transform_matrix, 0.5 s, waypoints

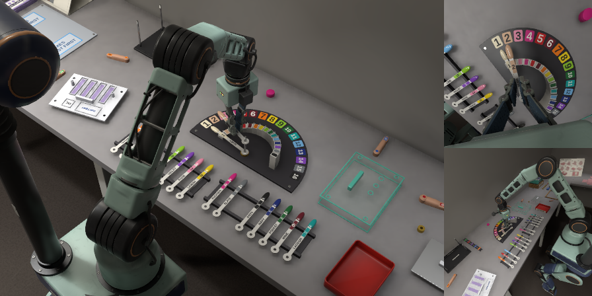R 530 150 78, 0 1 -100, 97 -23 0, 9. Base. Camera -277 -563 1238, 47 45 -76, 69 -72 0
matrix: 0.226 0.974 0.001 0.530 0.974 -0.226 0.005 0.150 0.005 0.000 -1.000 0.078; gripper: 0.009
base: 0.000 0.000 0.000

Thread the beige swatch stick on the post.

matrix: 0.226 0.974 0.002 0.530 0.974 -0.226 0.005 0.150 0.005 0.000 -1.000 0.040; gripper: 0.000
